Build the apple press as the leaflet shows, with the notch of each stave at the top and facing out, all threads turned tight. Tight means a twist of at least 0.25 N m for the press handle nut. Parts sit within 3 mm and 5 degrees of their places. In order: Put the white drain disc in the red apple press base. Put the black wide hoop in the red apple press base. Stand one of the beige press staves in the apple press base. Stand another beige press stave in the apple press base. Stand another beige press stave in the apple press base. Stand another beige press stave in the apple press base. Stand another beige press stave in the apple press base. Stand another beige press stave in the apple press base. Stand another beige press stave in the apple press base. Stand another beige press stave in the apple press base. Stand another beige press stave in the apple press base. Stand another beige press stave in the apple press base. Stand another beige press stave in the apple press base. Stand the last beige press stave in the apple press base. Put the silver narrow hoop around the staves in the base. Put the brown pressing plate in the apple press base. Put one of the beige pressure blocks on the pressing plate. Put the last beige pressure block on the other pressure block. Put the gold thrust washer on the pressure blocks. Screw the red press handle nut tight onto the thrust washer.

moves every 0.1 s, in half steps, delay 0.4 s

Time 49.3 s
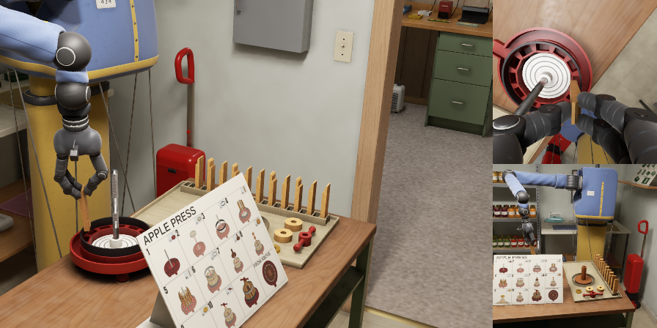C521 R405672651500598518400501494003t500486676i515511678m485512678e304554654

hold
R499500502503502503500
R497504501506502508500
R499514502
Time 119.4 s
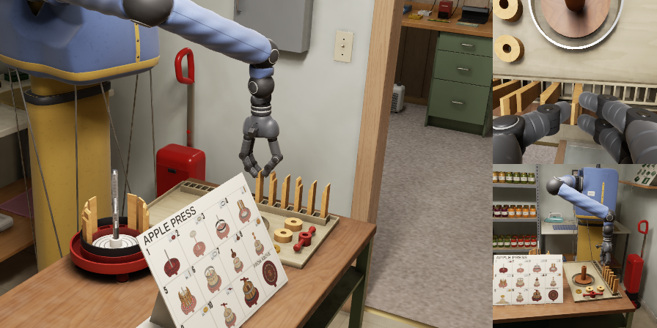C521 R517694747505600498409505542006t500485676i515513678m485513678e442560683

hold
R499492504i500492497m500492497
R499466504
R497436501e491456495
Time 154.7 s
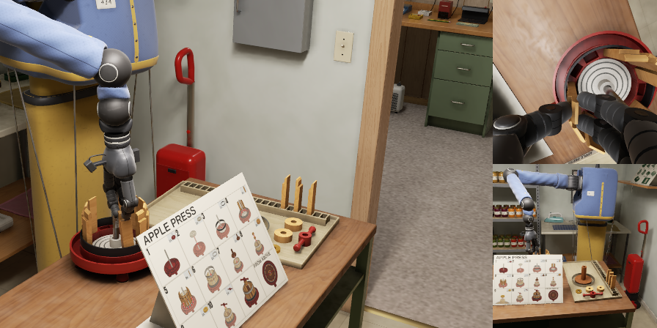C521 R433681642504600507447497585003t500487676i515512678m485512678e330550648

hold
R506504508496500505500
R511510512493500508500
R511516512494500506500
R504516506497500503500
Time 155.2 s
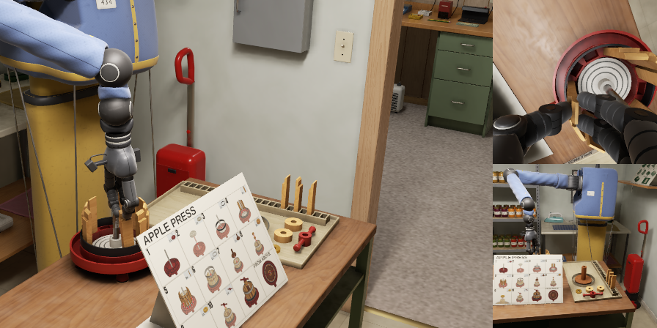C521 R433681642504600507447497585003t500487676i515512678m485512678e330550648

R499512502
R499508502
hold
hold
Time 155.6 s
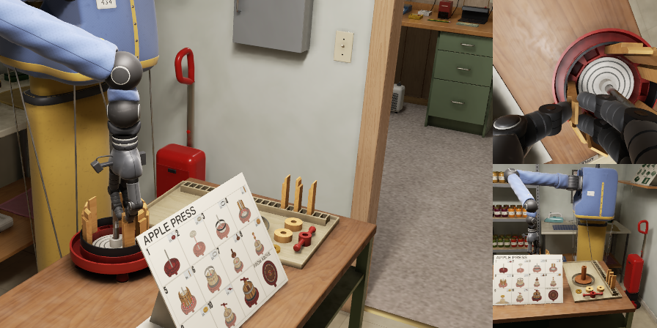C521 R434684643500600503447498585003t500487676i515512678m485512678e336550648

Rt500508497i500494498m500492497
Rt500503499i500498499m500497499
R499498502502500501500t500499500i500501500m500501500
Rt500498500i500502500m500502500
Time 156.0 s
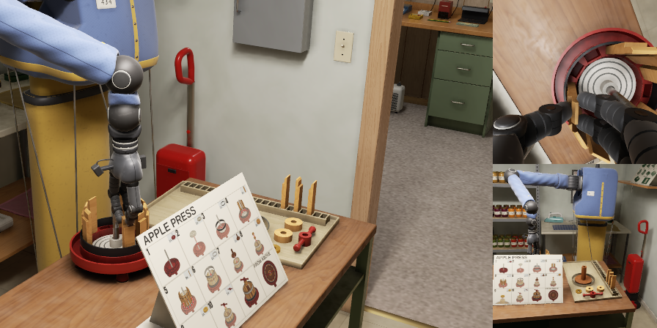C521 R434686643500600503447497585002t500487676i515512678m485512678e337551648

Rt500497500i500503500m500503500
Rt500497500i500503500m500504500
Ri500504500
hold
Rt500499500
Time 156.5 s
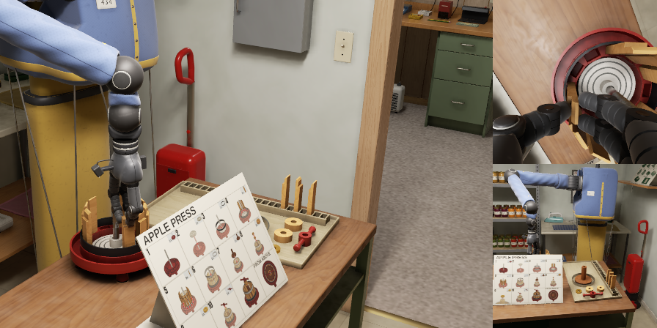C521 R435686643500600504447496585007t500484676i515514678m485514678e337551648

Rt500499500
R501492504t500499500
R501466504e497486501
R501434504498498499500e492472504
R504402508498496499500e487458506
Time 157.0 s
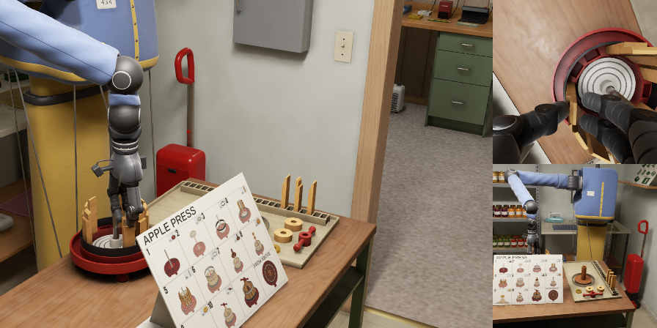C521 R434686643500600504447497585013t500482676i515518678m485518678e337551648

R512388515498492499500e489456507
R528386529500490500500e506454506
R544396544499488502500e532454505
R566422562499488502500e560460503
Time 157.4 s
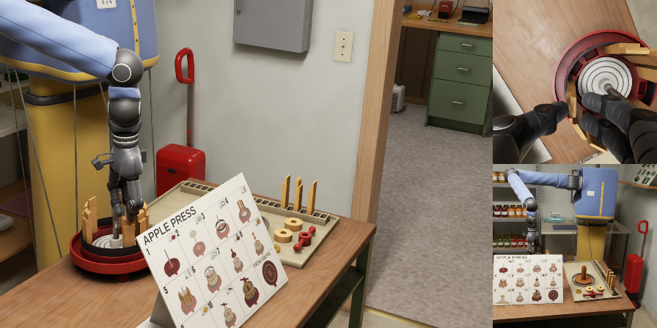C521 R435682643500600504447497585014t500481676i515518678m485518678e336548648

R582450576497488501500e582472502
R588484584498488499500e596488503
R591506588500486500500e598492503
R589522587500486500500e604504505
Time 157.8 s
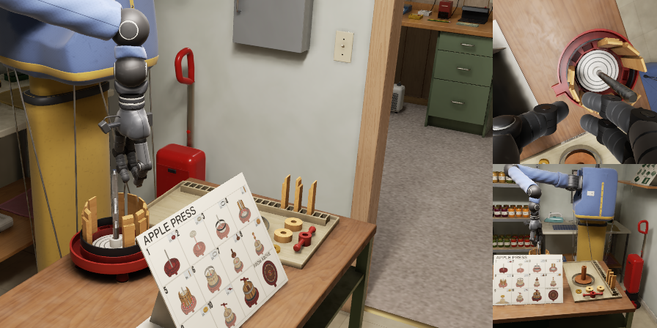C521 R440658648501600503441498581014t500481676i515518678m485518678e336538649

R587526586499486497500e602510509
R587530586499486497500e602516511
R587530586499486497500e604516516
R588530584499484497500e603520520
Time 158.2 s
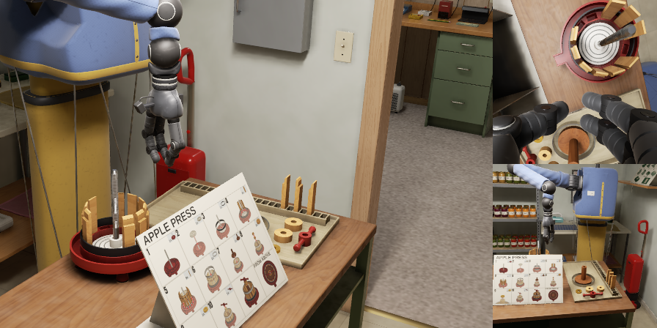C521 R457653664500600501434499575014t500481676i515518678m485518678e355533650

R588528584499484497500e605516527
R588528584499486497500
R588528584499486497500
R587532586499486497500
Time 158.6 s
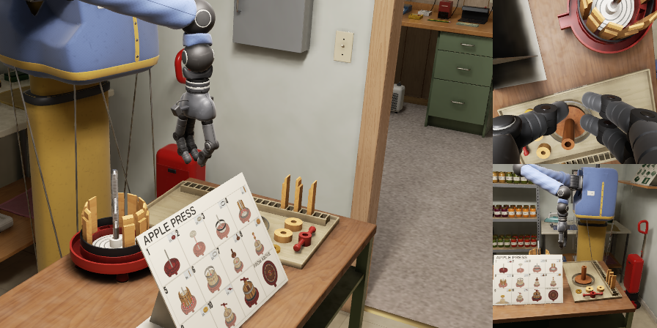C521 R476659681500600500427500568014t500481676i515518678m485518678e378534653

R587530586499486496500e601524545
R588530584497486495500
R586528584497486497500
R587530586499488497500
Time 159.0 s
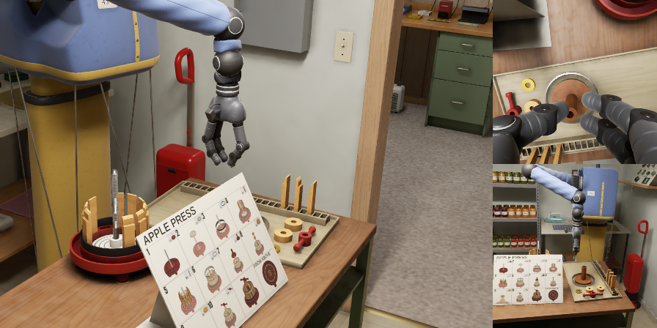C521 R494666698501600499420501559014t500481676i515518678m485518678e401538660

R588530584499488497500e595530564
R588530584499488497500e590530566
R583530581499490497500e585530569
R564540566499492497500
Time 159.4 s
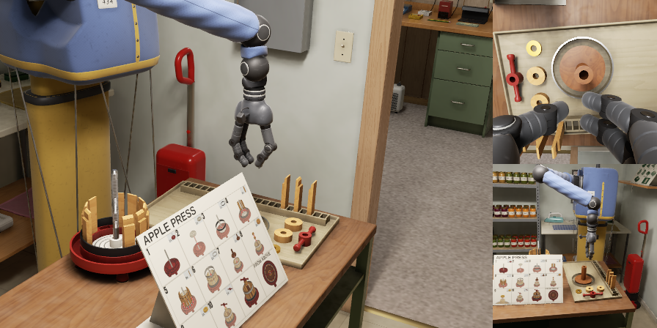C521 R513673715503600498414503551014t500481676i515518678m485518678e423542671

R546542545499494497500
R522530522
hold
hold
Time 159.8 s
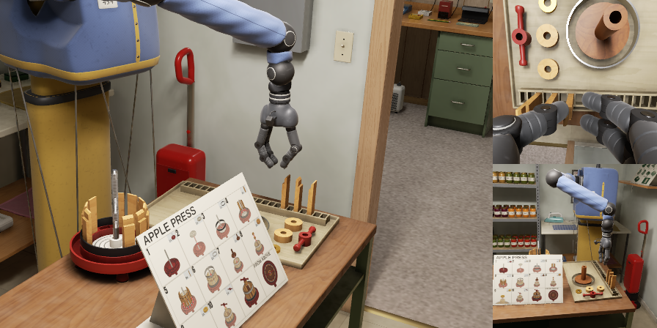C521 R531680732503600498410504544014t500481676i515518678m485518678e443548685

hold
R499498504
hold
hold
